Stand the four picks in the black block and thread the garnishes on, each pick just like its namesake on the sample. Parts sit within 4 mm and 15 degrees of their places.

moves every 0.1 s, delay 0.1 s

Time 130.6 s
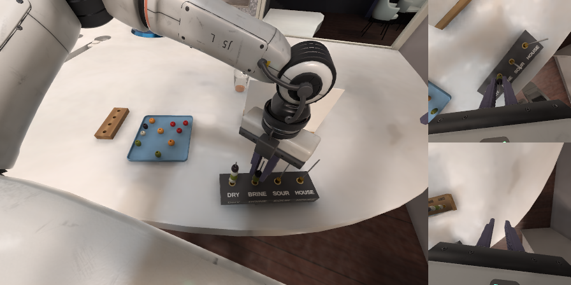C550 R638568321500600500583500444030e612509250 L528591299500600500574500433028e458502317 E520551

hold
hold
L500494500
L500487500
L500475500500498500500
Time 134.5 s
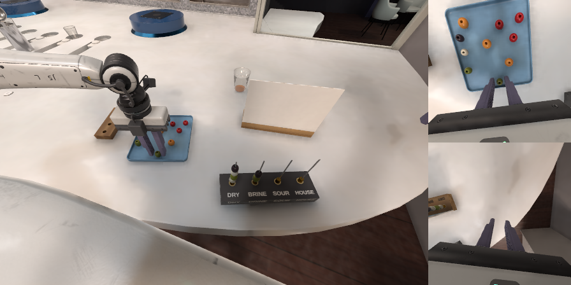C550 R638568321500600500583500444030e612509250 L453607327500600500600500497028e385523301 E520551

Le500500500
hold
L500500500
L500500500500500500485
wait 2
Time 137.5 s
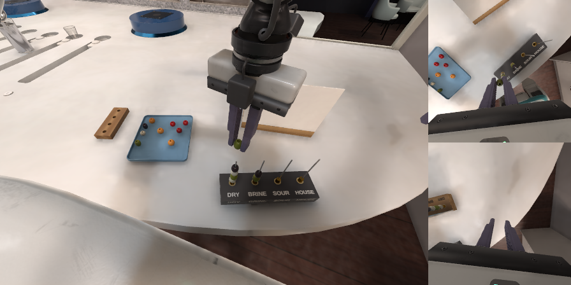C550 R638568321500600500583500444030e612509250 L518567303499600500580501440018e447494315 E520551

L525498492500506499500
L515499495500503499500
L507499498
hold
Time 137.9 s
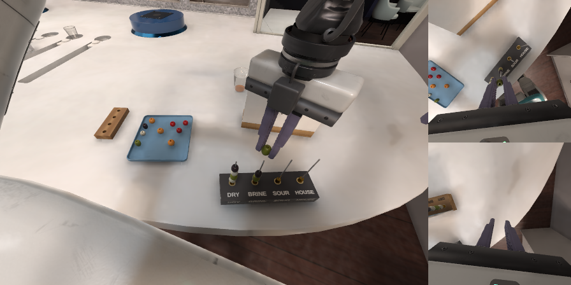C550 R638568321500600500583500444030e612509250 L528566299499600500575500434018e454494313 E520551

hold
hold
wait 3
L500505500
L501511501
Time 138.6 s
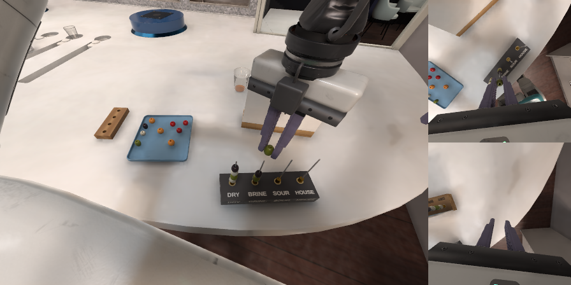C550 R638568321500600500583500444030e612509250 L528566299500600500575500434018e454495314 E520551

L501516501
L500517501
L500514500
L500512500
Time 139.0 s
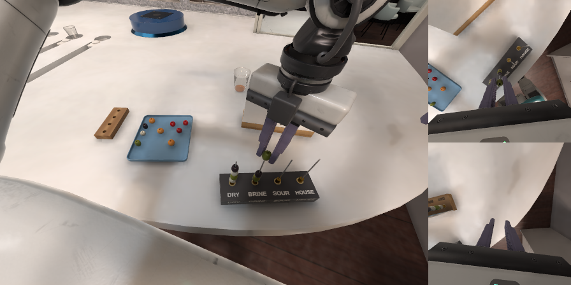C550 R638568321500600500583500444030e612509250 L528572300500600500575500434018e455497315 E520551

L500515500
L500520500
L500521500
L500520500
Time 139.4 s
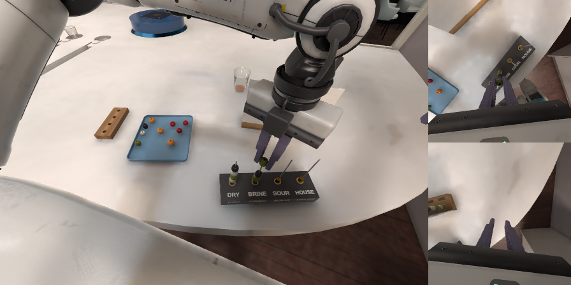C550 R638568321500600500583500444030e612509250 L528580300500600500575500434018e456501316 E520551

L500515500
L500510500
L500505501
hold
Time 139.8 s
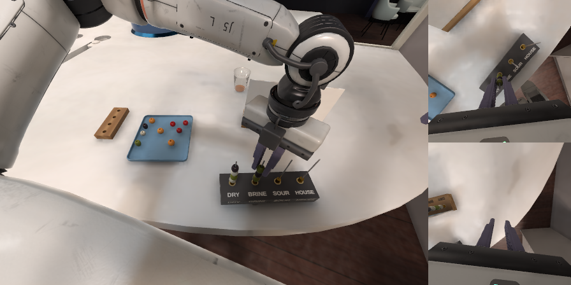C550 R638568321500600500583500444030e612509250 L528586300500600500575500434018e457503317 E520551

hold
hold
L500500500500500500511
hold
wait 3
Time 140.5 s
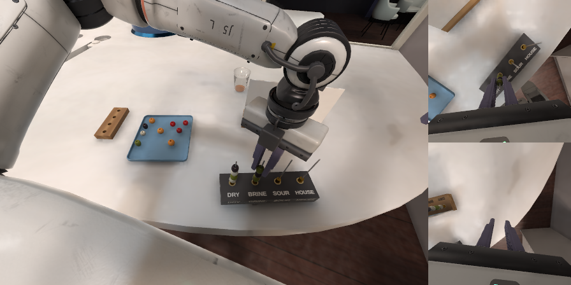C550 R638568321500600500583500444030e612509250 L528586300500600500575500434029e457503317 E520551

hold
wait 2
L500493500
L500485500500501500500
L500474500500502499500
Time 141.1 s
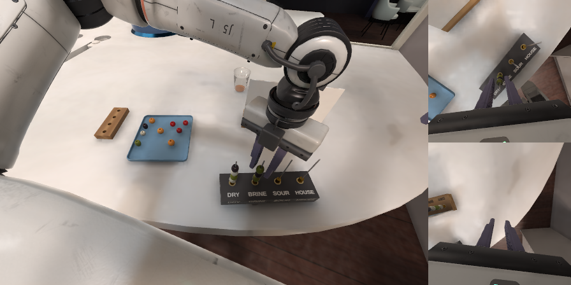C550 R638568321500600500583500444030e612509250 L528584300500600500575500434029e456502317 E520551

L499466500500504500500
L492468504500505500500e489486495
L484476509500506500500
L470486516500508500500
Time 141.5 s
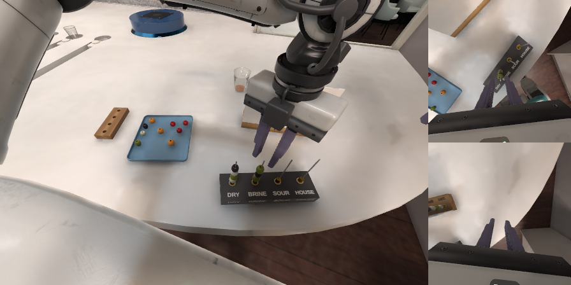C550 R637568321500600500583500444030e612509250 L526571301501600500570500429029e451497315 E520551

L458496522500510501500
L452503526500510500500
L451508526499510500500
L452511525500510501500
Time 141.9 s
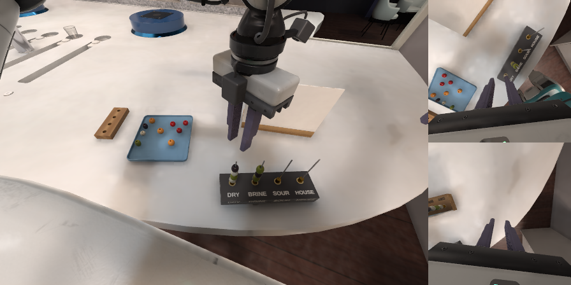C550 R638568321500600500583500444030e612509250 L508570311501600500559499420029e430501318 E520551

L452513525500510501500e455515495
L453514525500510501500e455515492
L453515526500510501500e457518490
L452515525500510501500e460519488
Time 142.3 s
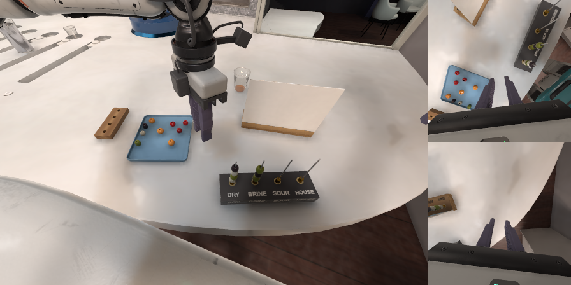C550 R638568321500600500583500444030e612509250 L487575322501600500546499411029e410509315 E520551

L452515525500510501500e461519485
L453515525500510500500e465518483
L453515526501511500500
L453514526501511501500
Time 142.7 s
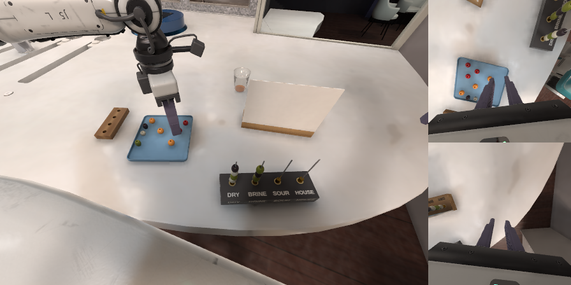C550 R638568321500600500583500444030e612509250 L467582333501600499532499405029e393517308 E520551

L453514525500510501500
L453515525500510501500
L454516524501510501500
L461516521501509500500
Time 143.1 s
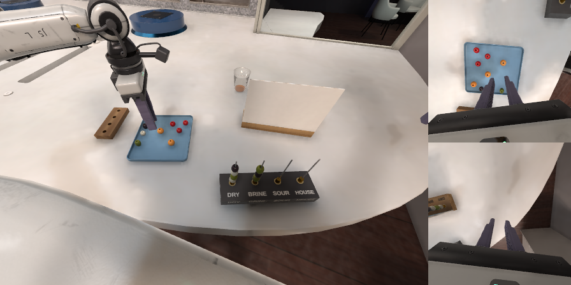C550 R638568321500600500583500444030e612509250 L446589345501600499517499401029e384524300 E520551

L470516517500507500500
L481514511500505501500
L490511505
hold
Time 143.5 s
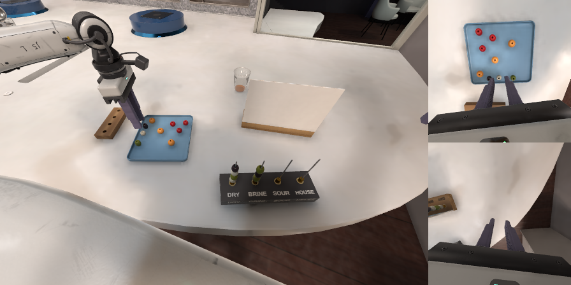C550 R638568321500600500583500444030e612509250 L435595351501600499507499400029e381527298 E520551

L500501500
hold
hold
hold
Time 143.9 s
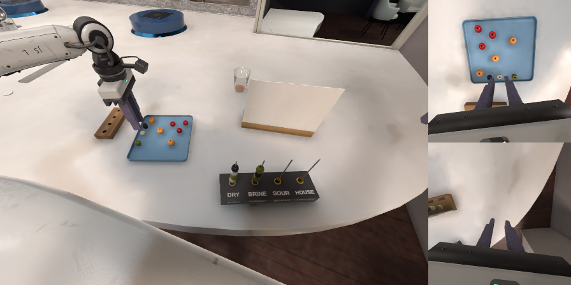C550 R638568321500600500583500444030e612509250 L434596351500600499508499400029e381527298 E520551

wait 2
L500507500501500500495e500499500
L499514500e499500499
L499520500e500502500
L500523500
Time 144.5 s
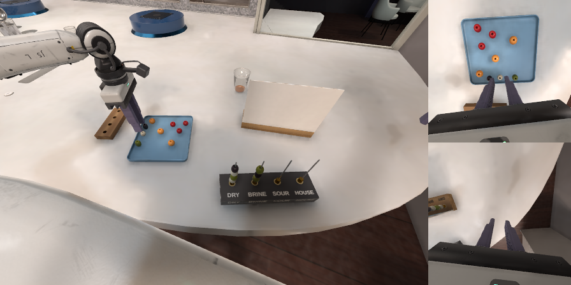C550 R637569321500600500583500444030e612509250 L434600351500600500508500400026e381528298 E520551

L500519500
L499514500
L499507500
L500502500
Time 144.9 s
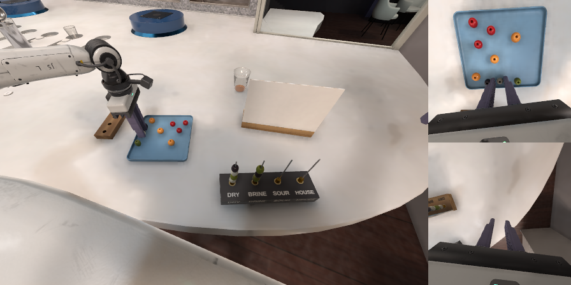C550 R638568321500600500583500444030e612509250 L434607351500600500508500400024e382529298 E520551

hold
hold
L500500500500500500489
hold
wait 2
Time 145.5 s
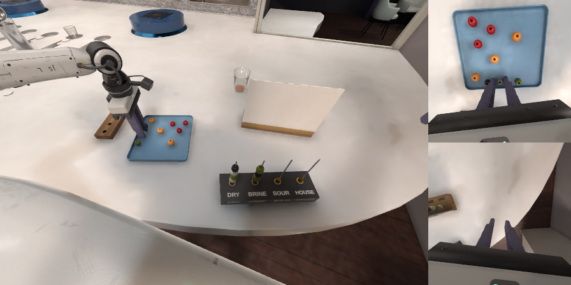C550 R638568321500600500583500444030e612509250 L434608351500600500508500400018e381529298 E520551

hold
hold
L500500500500500500495
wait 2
L500493500
L501485499
L504476498
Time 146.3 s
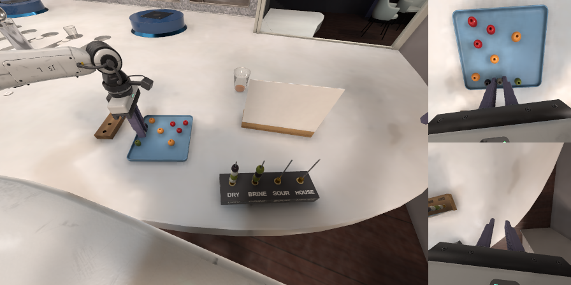C550 R638568321500600500583500444030e612509250 L434605351500600500508500400017e381528298 E520551

L509470495
L523469488
L536473481
L543478476e515485514
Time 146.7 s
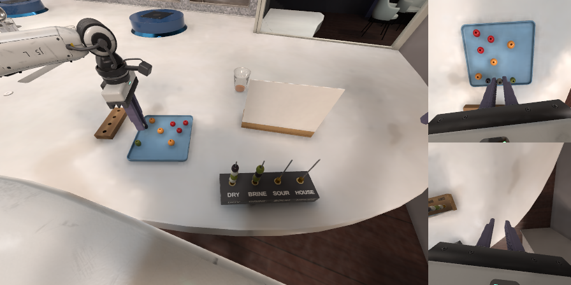C550 R638568321500600500583500444030e612509250 L441593347500600501508501400017e384525300 E520551

L546481474
L547483474
L548483474
L548483474
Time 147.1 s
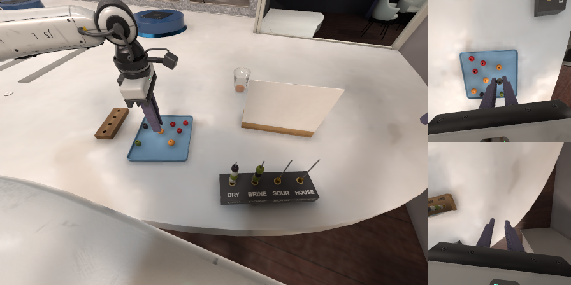C550 R638568321500600500583500444030e612509250 L461585336499600501508501400017e394518308 E520551

L548483474e534481518
L547483474e536480516
L547483474e539480514
L547483474e542481512
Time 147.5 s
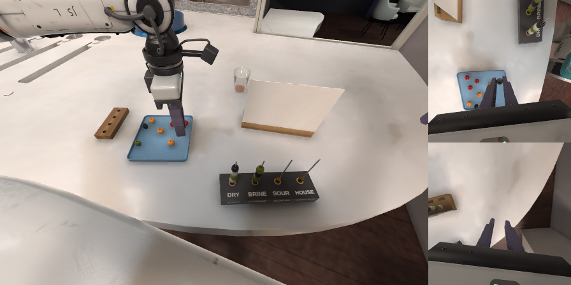C550 R638568321500600500583500444030e612509250 L482578324499600501508501400017e410510315 E520551

L547483474e544483510
L548484474499500499500e546483507
L548485474e548483503
L548488474e549485500
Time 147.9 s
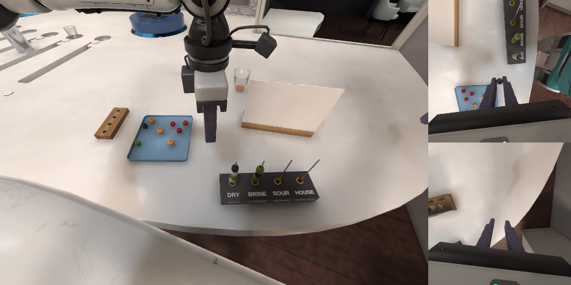C550 R638568321500600500583500444030e612509250 L502570313499600500508500400017e431502318 E520551

L547492474
L542494477
L535496481
L524497487
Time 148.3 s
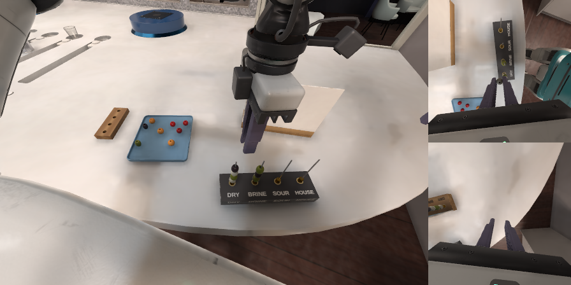C550 R638568321500600500583500444030e612509250 L521567302500600500508500400017e450498316 E520551

L514498492
L507499497
hold
hold
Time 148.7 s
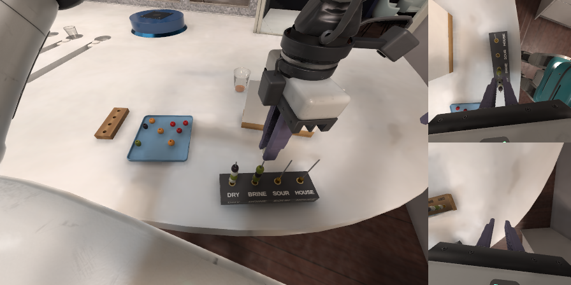C550 R638568321500600500583500444030e612509250 L527566299500600500508500400017e454498315 E520551

hold
hold
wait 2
L500505500
L501511501
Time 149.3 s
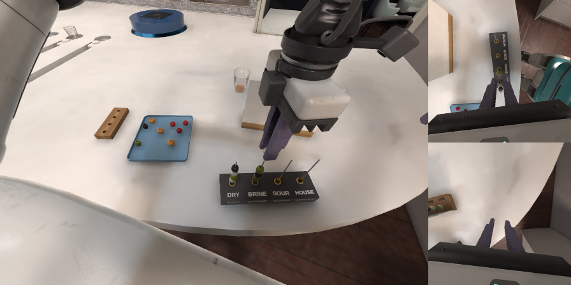C550 R638568321500600500583500444030e612509250 L527567299500600500508500400017e454498316 E520551

L502516501
L502517501
L501515501
L500512500
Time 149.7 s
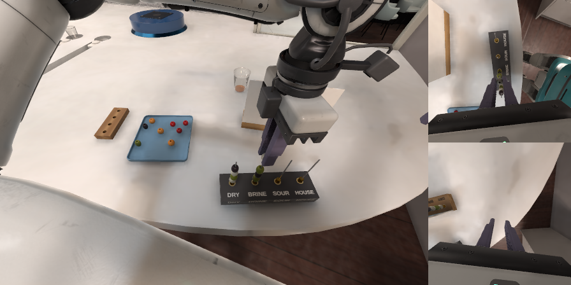C550 R638568321500600500583500444030e612509250 L528574299500600500507500400017e455501317 E520551

L500513500
L500515500
L500513500
L500509500
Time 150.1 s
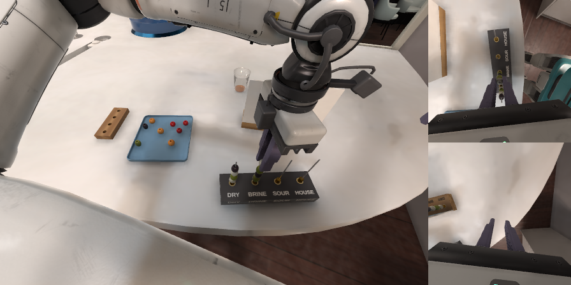C550 R638568321500600500583500444030e612509250 L528579299500600500508500400017e455504318 E520551

L500505500
L500502500500500501500
L500500500
hold
